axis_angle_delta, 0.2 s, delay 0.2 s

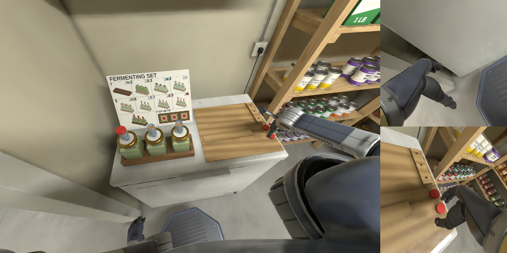R 403 -539 910, -1 1 -100, 58 -82 -1, 52, tips 15 13 124, 24 80 125, 6 80 125, -10 41 66, -22 39 60. L 171 236 521, 0 0 -100, -100 1 0, 96, tips 15 12 123, 21 -106 124, 4 -106 125, -13 -107 122, -28 -104 102. Base. Head -14 52. Camera 104 -21 1483, 60 -15 -78, -25 -97 0

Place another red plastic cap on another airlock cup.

right position: -0.3 -2.4 -1.1; rotation: -0.26 -0.14 -0.96 2.1; gripper: 5.3; thumb: 0.0 0.0 0.0; index: 0.0 0.0 0.0; middle: 0.0 0.1 0.0; ring: 0.0 0.0 0.0; little: 0.1 0.0 0.0
left position: 0.0 0.0 0.0; rotation: -0.97 0.21 0.15 0.1
base: 0.0 0.0 0.0
head: 0.1 -0.1
